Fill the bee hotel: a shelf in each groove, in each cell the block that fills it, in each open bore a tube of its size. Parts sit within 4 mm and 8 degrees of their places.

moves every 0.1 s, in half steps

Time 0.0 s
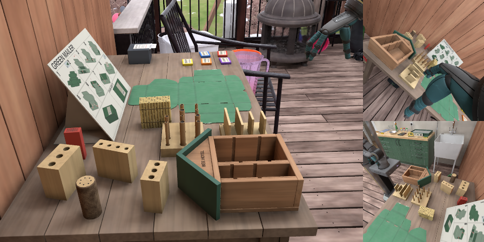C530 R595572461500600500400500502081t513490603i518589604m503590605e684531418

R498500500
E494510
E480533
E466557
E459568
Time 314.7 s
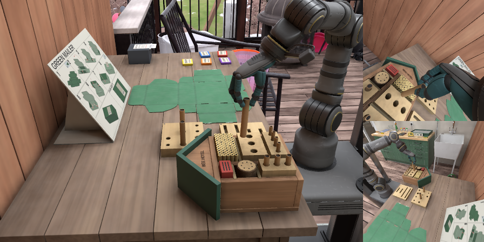C530 R535584417499600500400499499010t513528605i517550605m503551605e610560479

R537526443
R518520471
R506510489
hold
hold
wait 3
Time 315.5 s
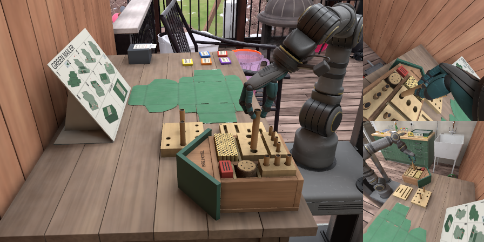C530 R539587412500600500400500499010t513528605i517550605m503551605e609559477

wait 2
R498504502502500498500
R498508502503500495500
R498514502503500495500
R498518502
R498514502
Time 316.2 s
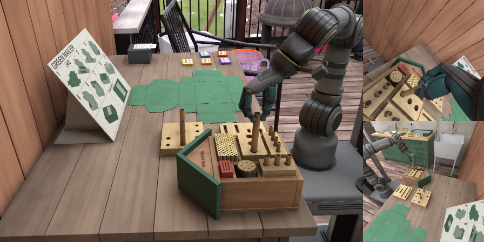C530 R539589412502600502400502499010t513528605i517550605m503551605e608559477

R498508502
hold
hold
hold
R498526502
R500554500
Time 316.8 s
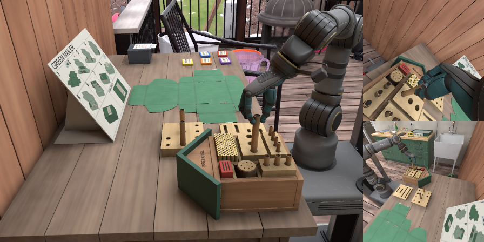C530 R539590412502600501400502499010t513528605i517550605m503551605e609559477

R500578500
R500582500
R498568502
R498548502t500503499i500499500
R498526502t500501500m500499500
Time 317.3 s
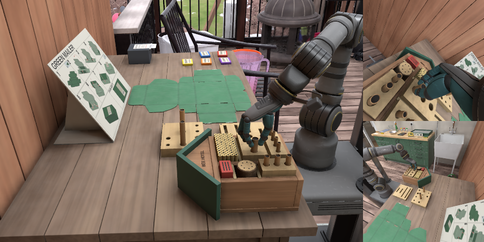C530 R539607412502600502400502499010t513528605i517550606m503551605e610560478

Rt500499500i500501500m500501500
Rt500498500m500502500
Rt500498500i500502500m500502500
Rt500497500i500503500m500503500
Rt500494500i500506500m500505500
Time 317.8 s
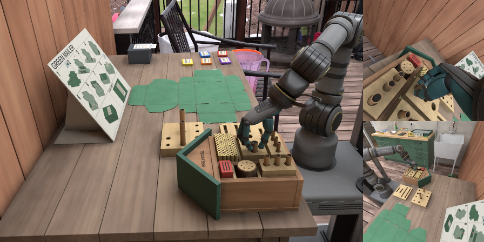C530 R539608412502600502400502499015t513526605i518553606m503554606e610560478

Rt500494500i500506500m500505500
hold
hold
Rt500500499
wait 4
R495478505
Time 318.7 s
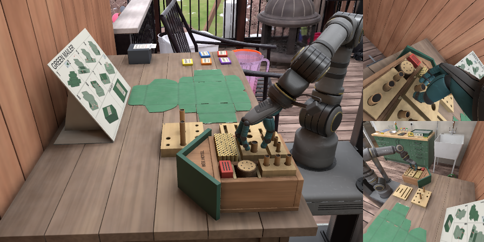C530 R539608412502600502400502499026t513521604i518558606m503559606e610560478

R486460512
R463452534
R438458557498500500500
R419472574
R410484581
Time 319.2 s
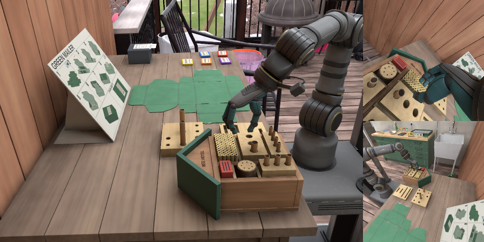C530 R532600418502600501400502499026t513521604i518558606m503559606e610560479

R408498584
R407506586498500502500
R407514586
R406518584
R408524584
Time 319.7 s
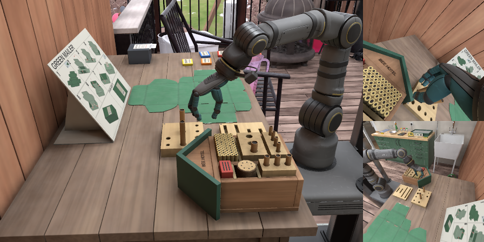C530 R510601438502600500400502499026t513521604i518558606m503559606e605559477

R414530579
R431534564
R450534545
R474522525
R488510512498500502500
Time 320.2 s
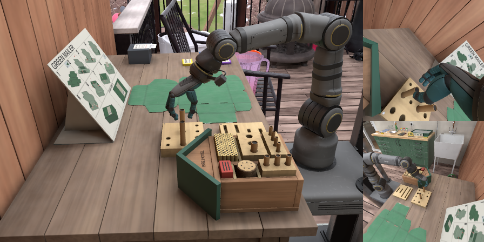C530 R496608450501600500400501499026t513521604i518558606m503559606e597559474

hold
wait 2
R500500500
hold
R502500498
hold
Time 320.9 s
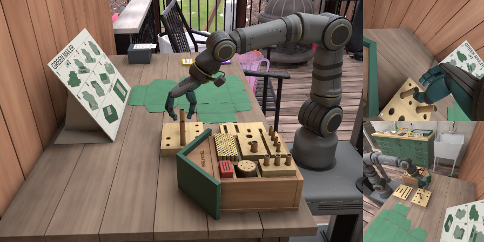C530 R496608451501600499400501499026t513521604i518558606m503559606e597559474

hold
hold
R498514502
R499528504502502502500
R499538504
R500534502
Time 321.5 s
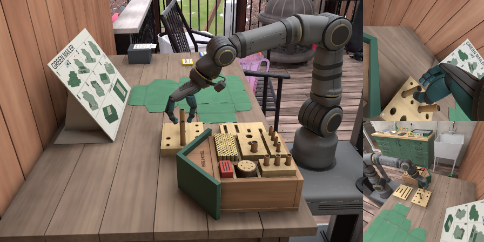C530 R496612451500600500400500499026t513521604i518558606m503559606e598559474

R500524500
hold
hold
Rt500502500i500496499m500496499
Rt500504500i500493499m500494499
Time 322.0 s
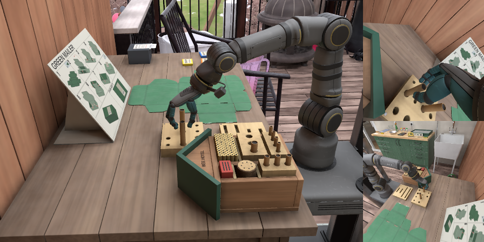C530 R496615451500600500400500500025t513521604i518558606m503558606e597559474

Rt500504500i500494500
Rt500504500i500496500m500495500
Rt500503500i500496500m500496500
Rt500503500i500495500m500496500
Rt500504500m500496500
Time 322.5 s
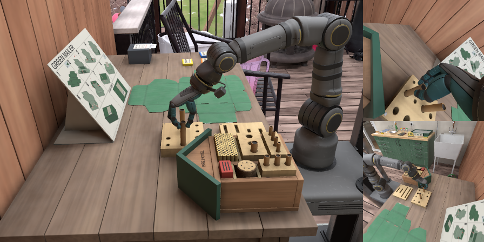C530 R496615451500600500400500500012t513526604i518550605m503551605e597559474

Rt500499500i500496500m500496500
Rt500502500i500499500m500501500
Rt500502499i500499499
Ri500500499
Rt500503499
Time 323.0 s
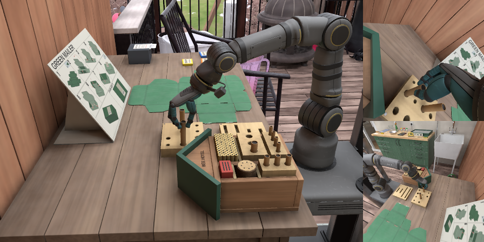C530 R496615451500600500400500500011t513526604i518549605m503550605e597559474

hold
Rm500499500
Rt500502500
Ri500498500
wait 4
R498500502
hold
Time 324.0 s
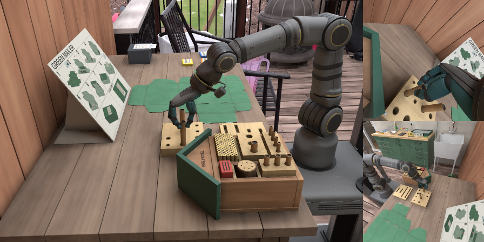C530 R496615451500600500400500499011t513526605i518549606m503550605e597559474

hold
R498468502
R500434502
R509398494
R524384484
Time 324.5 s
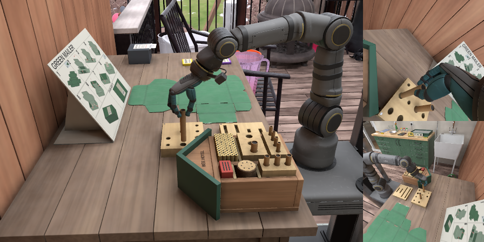C530 R497603450500600500400500500011t513526605i518549606m503550605e598559474

R546384468
R566398455
R586420442
R598440431e536502524
R605462424
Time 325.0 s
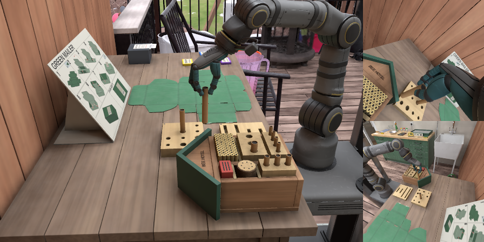C530 R511585440499600500400499500011t513526605i518549606m503550605e605559477

R609478422500498498500
R609496422
R606508426
R587522439
R564528457500500500500
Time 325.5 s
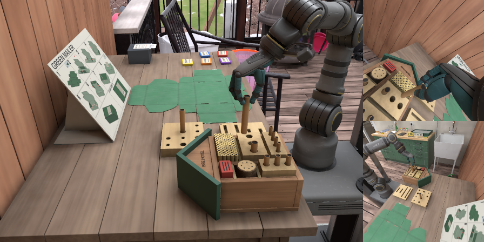C530 R536585422499600500400499499011t513526605i518549606m503550605e612560481

R535522476
hold
hold
hold
R496506501500500498500
R496514499497500496500
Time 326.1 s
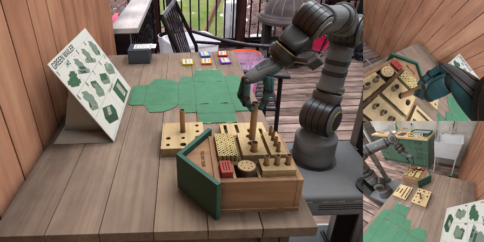C530 R539587420500600500400500499011t513526605i518549606m503550605e613560482

R496520499
R498520498
R498514500500500500500
hold
hold
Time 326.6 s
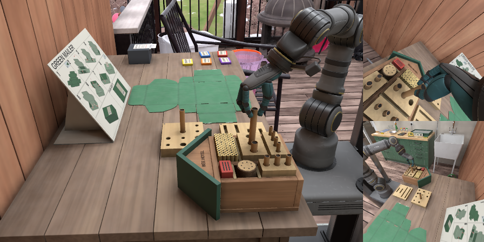C530 R538591420501600500400501499011t513526605i518549606m503550605e613560482

hold
R498526502
R498554502
R500576502
R500580502
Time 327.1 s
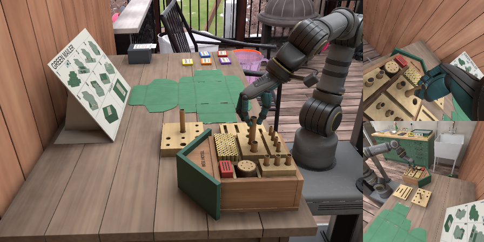C530 R538598420501600500400501499011t513526605i518549606m503550605e614561483

R500568502
R498550502500500502500t501502500
R498526502t500501500i500499500
Rt500499500i500501500m500501500
Rt500498500i500501500m500502500
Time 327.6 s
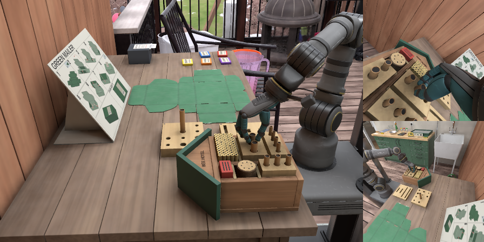C530 R539608420500600500400500499012t513526605i518549606m503550605e615561483

Rt500498500i500502500m500503500
Rt500497500i500503500m500503500
Rt500494500i500509500m500507500
Rt500497500
Ri500505500m500504500
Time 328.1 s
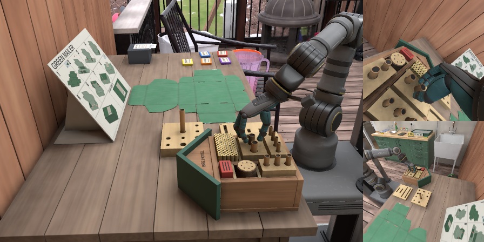C530 R539608420500600500400500499024t513520605i518557606m503557605e615561483

Rm500501500
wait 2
R498480502
R493462507
R476454526
R457460547
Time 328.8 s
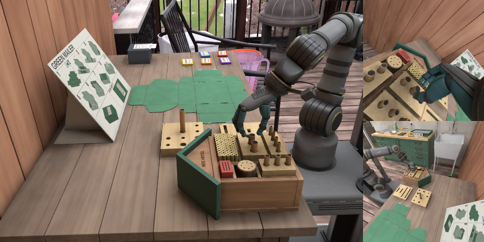C530 R537603421500600500400500499025t513521605i518558606m503558605e615561483

R438472569
R426482583
R420494592
R418502592
R418508592e476496500
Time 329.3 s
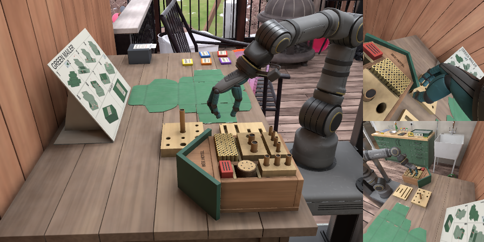C530 R522600438500600500400500499025t513521605i518558606m503558605e614561484

R418510592
R418514592
R418518592500500500500
R419524590
R425526587
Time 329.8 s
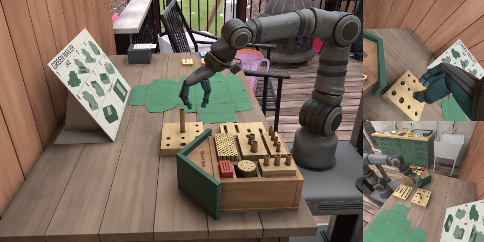C530 R504603458501600499400501498025t513521605i518558606m503558605e606560481

R441530570
R457528549
R476520526
R490510512
hold
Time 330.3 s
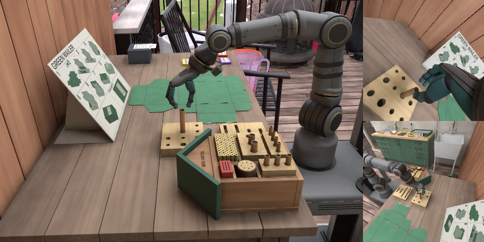C530 R496608469501600500400501499025t513521605i518558606m503558605e600559478

hold
hold
R500514500
R500528500502500500500
R500536502
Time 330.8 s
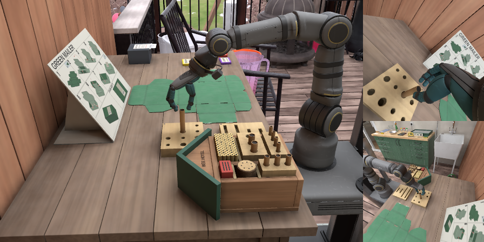C530 R496611469500600500400500499025t513521605i518558606m503558605e600559478

R498534502
R498522502
hold
R500502500
R500500500t500504500i500495500m500497500
